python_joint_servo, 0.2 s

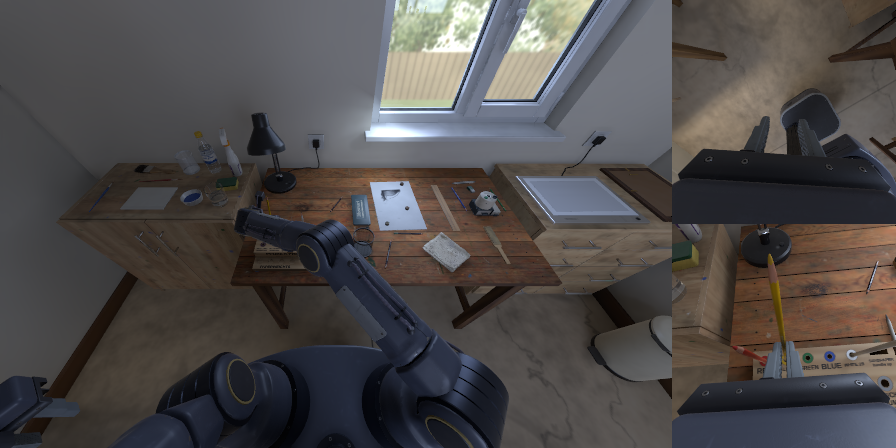R joints -45 89 1 39 -60 50 77, 614 256 116, 65 0 -76, 0 -100 0, 6. L joints 28 -34 -42 119 -32 70 -12, 33 473 283, 0 0 -100, 76 -65 0, 40. Torso joints 520. Base. Head 0 50. Camera 48 2 780, 64 0 -77, 0 -100 0
right.servo_j([-0.786, 1.557, 0.023, 0.680, -1.044, 0.864, 1.348])
right.gripper.move(0.006)
left.servo_j([0.480, -0.601, -0.732, 2.084, -0.553, 1.220, -0.202])
left.gripper.move(0.040)
torso.move(0.520)
base.move(0.000, 0.000, 0.000)
head.move(0.000, 0.871)

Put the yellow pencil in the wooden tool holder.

right.servo_j([-0.786, 1.562, 0.021, 0.680, -1.045, 0.860, 1.352])
right.gripper.move(0.000)
